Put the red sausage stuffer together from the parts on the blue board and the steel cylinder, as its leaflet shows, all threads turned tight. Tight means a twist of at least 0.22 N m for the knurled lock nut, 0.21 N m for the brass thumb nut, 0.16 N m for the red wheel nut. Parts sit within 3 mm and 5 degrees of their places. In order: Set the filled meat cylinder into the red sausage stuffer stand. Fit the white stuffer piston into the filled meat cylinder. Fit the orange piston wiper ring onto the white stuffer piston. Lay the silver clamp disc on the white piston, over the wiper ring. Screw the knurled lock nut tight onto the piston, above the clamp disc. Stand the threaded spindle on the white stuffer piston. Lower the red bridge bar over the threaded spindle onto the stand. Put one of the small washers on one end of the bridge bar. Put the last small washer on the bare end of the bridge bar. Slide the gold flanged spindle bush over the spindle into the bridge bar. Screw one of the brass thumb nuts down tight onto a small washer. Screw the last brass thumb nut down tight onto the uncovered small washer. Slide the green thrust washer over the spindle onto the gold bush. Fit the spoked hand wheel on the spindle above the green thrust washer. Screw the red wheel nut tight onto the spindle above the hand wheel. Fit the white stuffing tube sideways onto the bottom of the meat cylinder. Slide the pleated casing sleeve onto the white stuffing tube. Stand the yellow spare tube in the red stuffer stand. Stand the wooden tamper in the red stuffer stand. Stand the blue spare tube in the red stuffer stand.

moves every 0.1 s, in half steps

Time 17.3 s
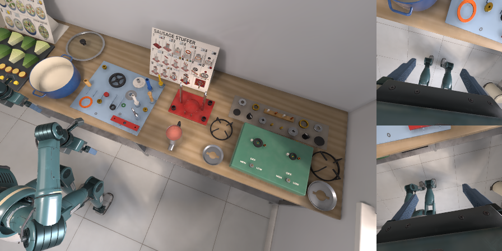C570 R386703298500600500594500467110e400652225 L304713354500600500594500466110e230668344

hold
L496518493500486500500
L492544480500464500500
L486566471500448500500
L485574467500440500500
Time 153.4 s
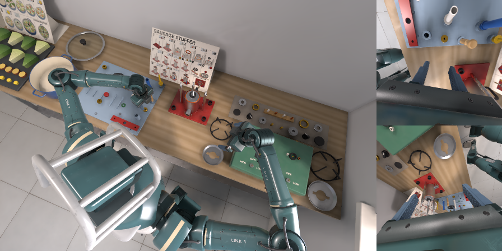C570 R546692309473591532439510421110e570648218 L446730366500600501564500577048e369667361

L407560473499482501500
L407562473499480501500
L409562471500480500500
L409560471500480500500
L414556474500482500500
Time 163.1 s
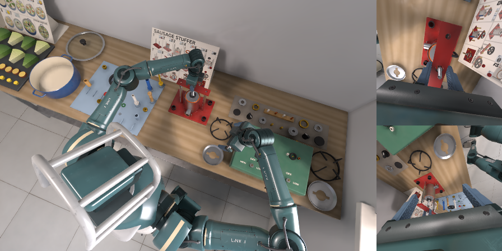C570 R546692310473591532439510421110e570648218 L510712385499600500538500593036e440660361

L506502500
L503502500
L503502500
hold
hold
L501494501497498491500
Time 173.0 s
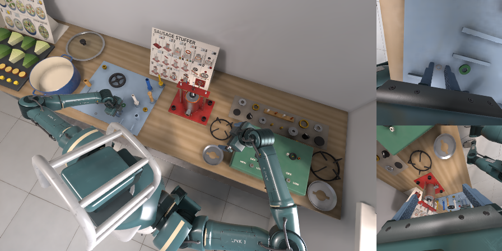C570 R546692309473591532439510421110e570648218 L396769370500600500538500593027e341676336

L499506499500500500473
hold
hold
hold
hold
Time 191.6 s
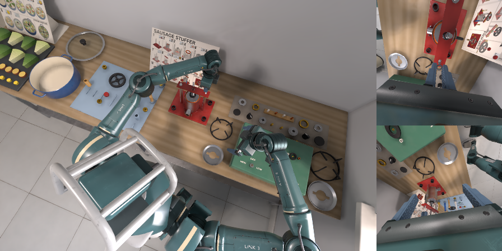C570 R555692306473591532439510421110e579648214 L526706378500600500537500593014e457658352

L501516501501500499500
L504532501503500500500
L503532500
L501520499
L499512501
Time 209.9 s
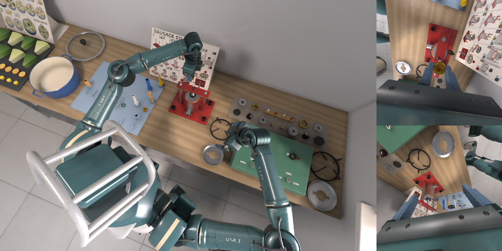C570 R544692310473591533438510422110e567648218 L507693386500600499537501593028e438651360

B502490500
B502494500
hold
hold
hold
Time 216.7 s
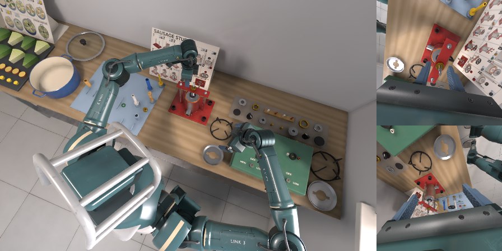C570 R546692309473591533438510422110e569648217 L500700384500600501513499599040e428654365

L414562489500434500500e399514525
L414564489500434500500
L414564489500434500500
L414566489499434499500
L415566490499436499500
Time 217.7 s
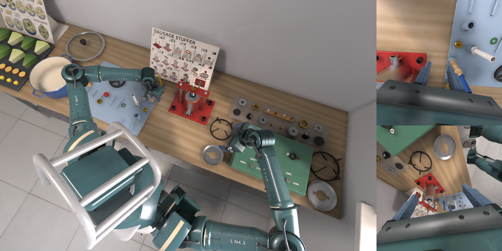C570 R546692309473591533438510422110e569648217 L457733378500600501415500553040e381667367

L418570490499438501500e431522475
L424570490500442500500e438522473
L437570492500452500500
L455560494500466500500
L475536497500482500500
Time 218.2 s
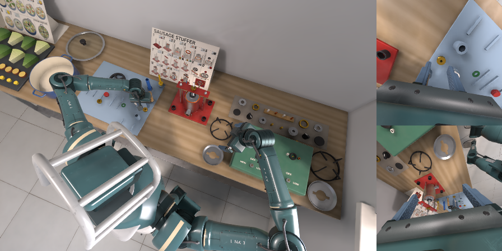C570 R546692309473591533438510422110e569648217 L437753375500600500400500503040e367673361

L492512500
hold
hold
L501520504499498501500
L503540506
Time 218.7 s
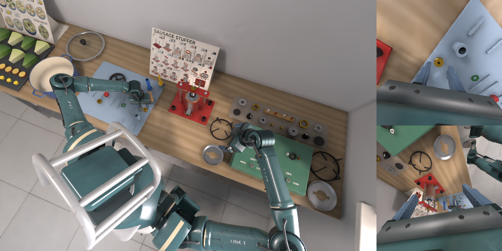C570 R546692309473591533438510422110e569648217 L436757375500600500400500499040e367674361

L501552504
L501552501
L500542500
L500530500
hold
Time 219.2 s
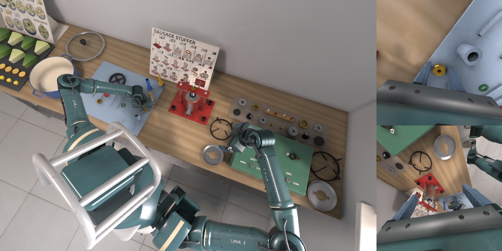C570 R546692309473591533438510422110e569648217 L436768376500600499400500499040e371677363

L500504500
hold
L500500500500500500460
hold
hold
hold
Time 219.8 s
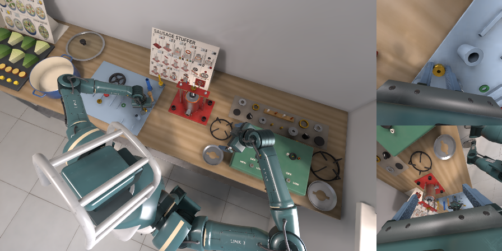C570 R546692309473591533438510422110e569648217 L436768376500600499400500499029e371678363

hold
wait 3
L500476500
L500448500
L501420501500498500500
Re500502500 L507404502500494500500e485470493
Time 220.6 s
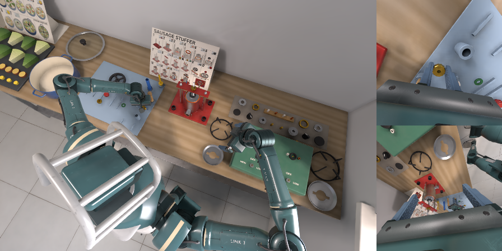C570 R546692309473591533438510422110e569648217 L436761376500600500400500499028e368675361

L528402506500480500500e506470503
L551408512499466501500e536470518
L566416517499454501500e555466525
L575422520500448500500e567468527
L580428520500444500500
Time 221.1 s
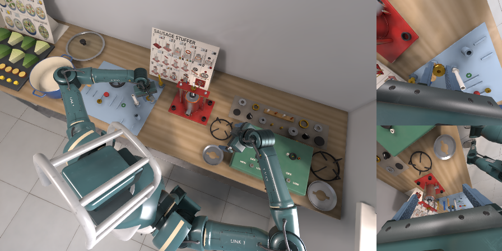C570 R546692309473591533438509422110e569648217 L447737379500600499404500471028e377667365

L584432521500442500500
L586434523500440500500
L586436523500440500500
L586436523500440500500
L587436521501438499500
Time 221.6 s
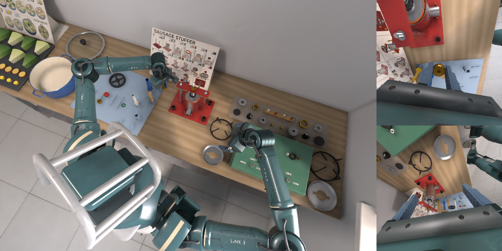C570 R546692309473591533438510422110e569648217 L472717385500600499437499422028e399659369

L589438523503438500500
L586444523501440501500
L577460520500446500500
L563480517501454499500
L537494509501474499500
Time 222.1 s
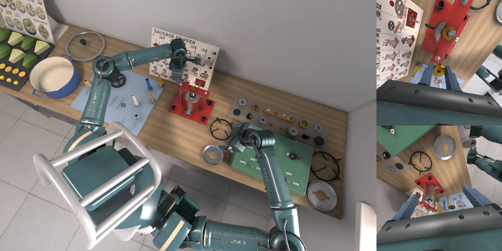C570 R546692309473591533438510422110e569648217 L493705391500600499484499401028e422654366

L513500504
L500500503500498500500
hold
hold
L497518497
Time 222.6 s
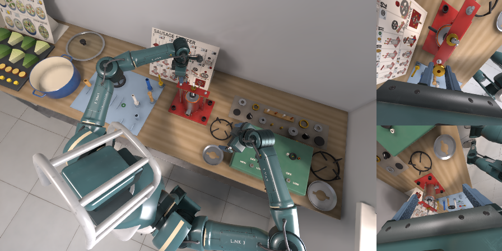C570 R546692309473591533438510422110e569648217 L495705392500600499489499401028e424654366

L493532498500502497500
L494530500e487504504
L497520500e497502503
L503510497
L504508499
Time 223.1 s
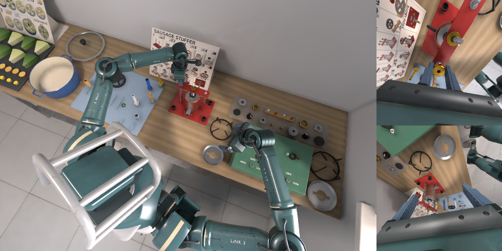C570 R546692309473591533438510422110e569648217 L494711391501600499488499401028e422655367

L504506499
L503504500
L500504500
L500506500
hold
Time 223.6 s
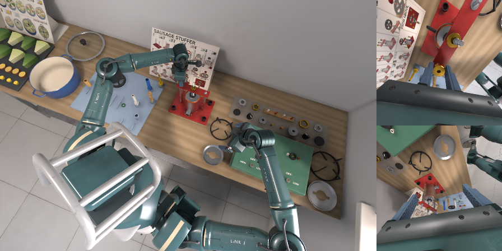C570 R546692309473591533438510422110e569648217 L494713391501600499488499401028e423656367

hold
hold
L500504500
L499508499
L499510499
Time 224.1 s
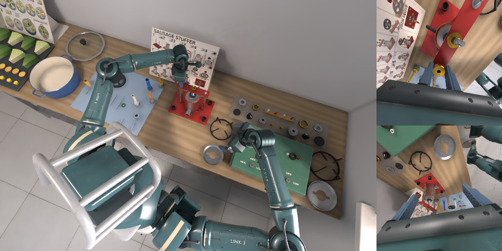C570 R546692309473591533438510422110e569648217 L494714391501600499488500401028e423657367

L500510500500506500500
L500506497500548500500
L499504496500592500500
L499504496500614500500
L499504496501620499500
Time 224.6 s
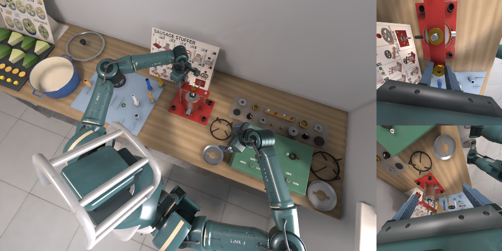C570 R546692309473591533438510422110e569648217 L494714390500600499430500429028e422658368

L497504497501622499500
L497504497499620499500
L499504499499620499500
L497504500500622497500
L497504500500620497500e496500501
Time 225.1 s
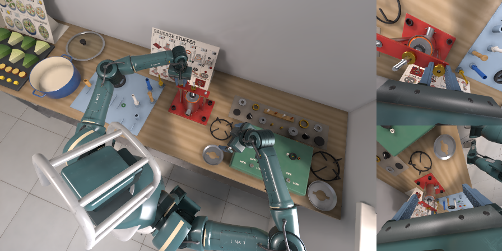C570 R546692309473591533438510422110e569648217 L493715390500600499404500530028e421661368

L499504501500620497500
L499504501500620497500
L500504503500622497500
L500504503500622497500
L503504503499620499500
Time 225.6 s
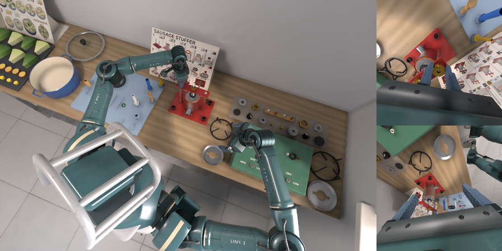C570 R546692309473591533438510422110e569648217 L492715391500600500482501598028e421662369

L503504503499620499500
L503504503500622497500
L504504501500620497500
L504504501500622500500
L506504500501622499500
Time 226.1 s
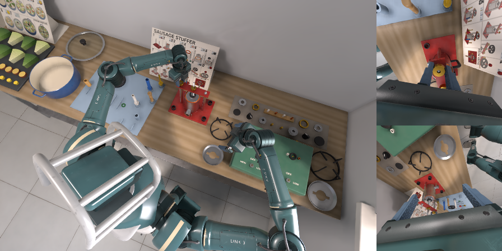C570 R546692309473591533438510422110e569648217 L492715392500600499572500569028e421664369

L506504500500620497500
L506504500499620499500e504500499
L506504497501622499500
L506502497500620497500
L506502497499620499500
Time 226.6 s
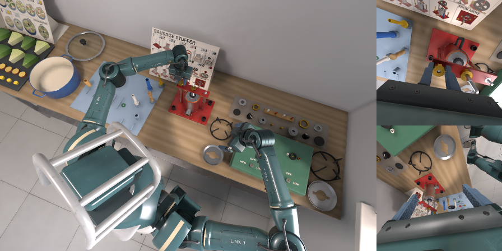C570 R546692309473591533438510422110e569648217 L494715392500600500591500458028e422664369

L504502496499622499500
L504500496500612497511
L503500497499572499500
L500500500499528499500
hold
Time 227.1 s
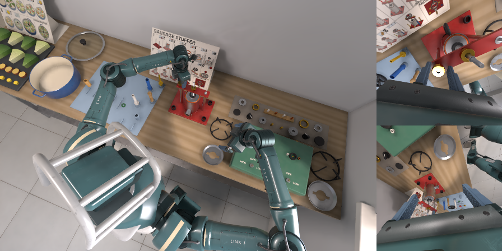C570 R546692309473591533438510422110e569648217 L494715391500600499547499412039e423666369

L500500500500490500500
L497500497500450500500
L494500497501406501500
L496500499499384501500
L499500499499378501500e499490499
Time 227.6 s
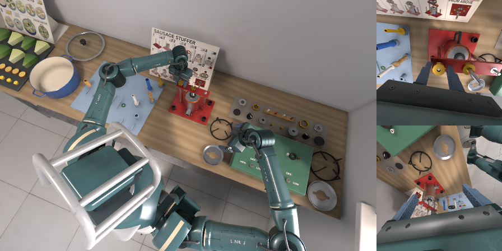C570 R546692309473591533438510422110e569648217 L493715391501600499592499461039e422665369

L500500500499378501500
L500498500500380503500
L500500500499380501500
L500500500500380500500
L499500501500378500500
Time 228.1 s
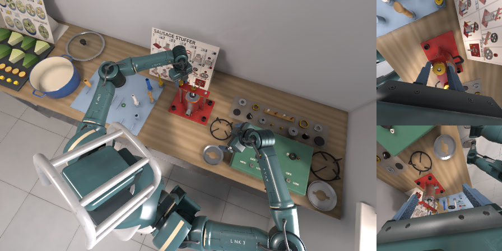C570 R546692309473591533438510422110e569648217 L493715391500600499583500556039e422664369

L500500500500378503500
L500500500499380501500
L501500499500380500500
L500500500500380500500e500490500
L500500500499380501500
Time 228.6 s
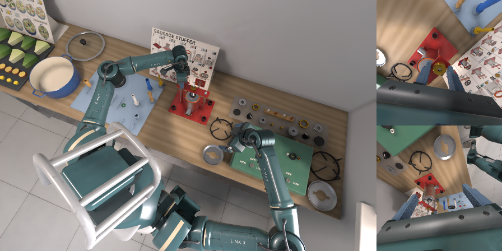C570 R546692309473591533438510422110e569648217 L493715391501600499477501597039e422663369

L500500500499380501500
L500500500500378503500
L500500500500380503500
L500500500499378501500
L500500500500378500500
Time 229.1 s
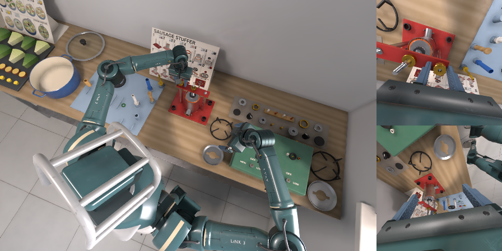C570 R546692309473591533438510422110e569648217 L493715391500600499406501533039e422661368

L500500500500378500500e499486499
L500500500499380501500
L500500500499380501500
L500500500499380501500
L500500500500380503500
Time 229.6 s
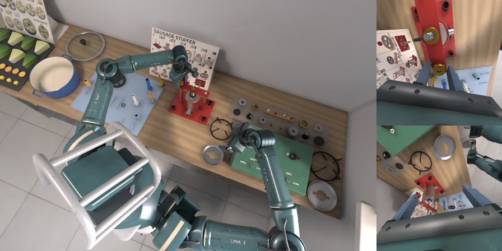C570 R546692309473591533438510422110e569648217 L493715391501600499437500422039e422659368

L500500500500380503500
L500500500499388501461
L500500500500428500500
L499500501500472500500
L499500499
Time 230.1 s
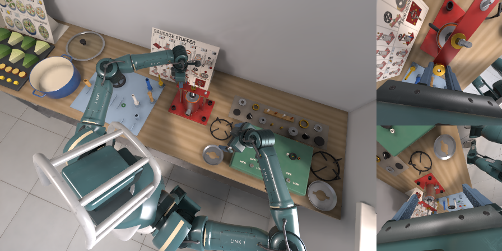C570 R546692309473591533438510422110e569648217 L494715391501600499497499400029e422657368

hold
hold
L499500499500550500500
L499502499500600500500
L499502499500620500500
L500502500501622499500
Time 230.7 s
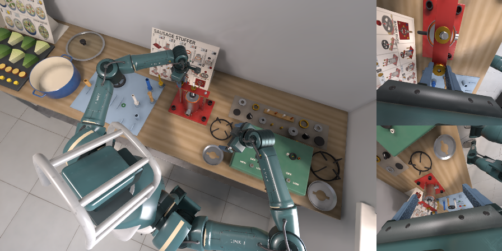C570 R546692309473591533438510422110e569648217 L493715391500600499444500417029e422659368

L500502500500622497500e499502501
L500502500500622497500
L500502500500620497500
L501502501500620497500
L501502501500620497500
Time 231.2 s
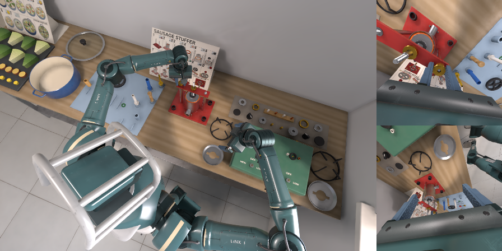C570 R546692309473591533438510422110e569648217 L493715391500600499401500514029e422660368

L501502501501620496500
L503502503501622496500
L504502501500622497500
L504502501500622497500
L504502501499622496500
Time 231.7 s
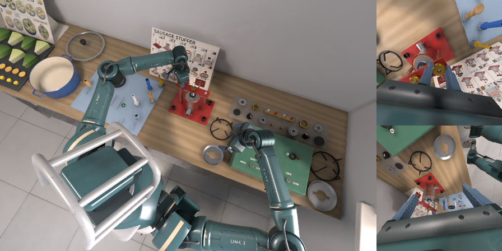C570 R546692309473591533438510422110e569648217 L493715391499600500467500595029e422662369

L504502499497622497500
L504502499499620499500e499500499
L504502499499620499500
L504502499499622499500
L503502497499622499500
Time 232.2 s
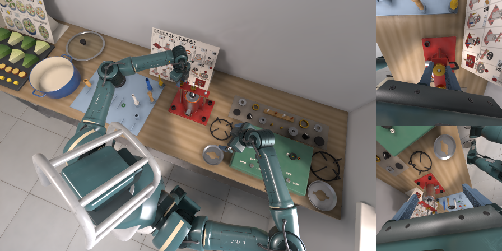C570 R546692309473591533438510422110e569648217 L493715391500600500570500571029e422663369

L504502496499622499500
L504502496499620499500
L503502497499622499500
L501502496497622497500
L501502496497622497500
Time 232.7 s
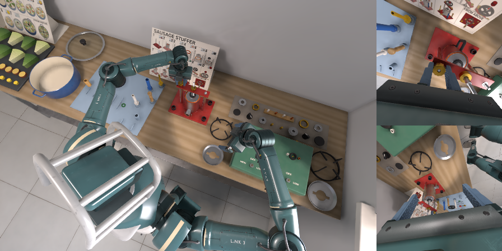C570 R546692309473591533438510422110e569648217 L493715392500600500598500480029e422665369

L501500496499620499500
L501500496499612499510e496496499
L500500497499574499500
hold
hold
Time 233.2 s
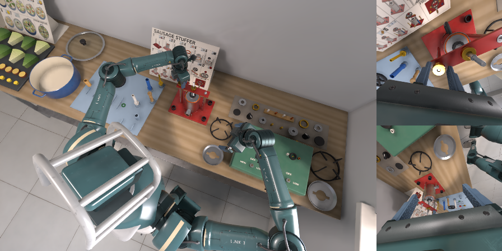C570 R546692309473591533438510422110e569648217 L493715391500600499547499412039e422665369

L500500500500492500500
L500500500500450500500
L500500500500406500500
L500500500500384500500
L500500500499380501500
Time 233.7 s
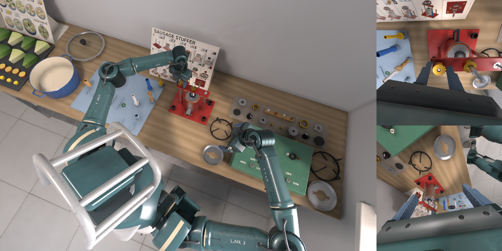C570 R546692309473591533438510422110e569648217 L493715391501600500581499441039e422665369

L500500500499378501500
L500500500499380501500
L501500499500380500500
L500500500500380500500
L500500500499378501500
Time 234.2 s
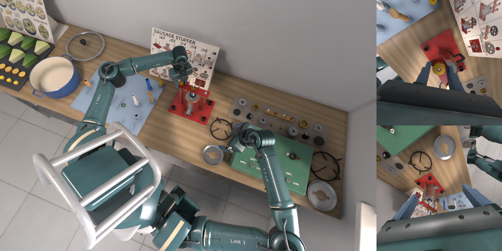C570 R546692309473591533438510422110e569648217 L493715391501600499583500555039e422664369

L500500500499378501500e501490499
L500500500500378503500
L500498500500380503500
L500500500499380501500
L500500500500380500500
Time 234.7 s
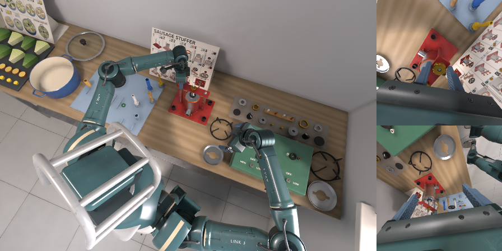C570 R546692309473591533438510422110e569648217 L493715391500600499487501599039e422663368

L500500500500378500500
L500500500500378500500
L500500500499380501500
L500500500499380501500e504488499
L500500500500380503500
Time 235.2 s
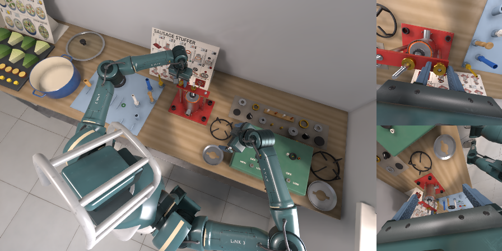C570 R546692309473591533438510422110e569648217 L493715391501600499405501532039e422661368

L501500499500380503500
L500500500499378501500
L500500500500380500500
L499500501500380500500
L500500500499380501500
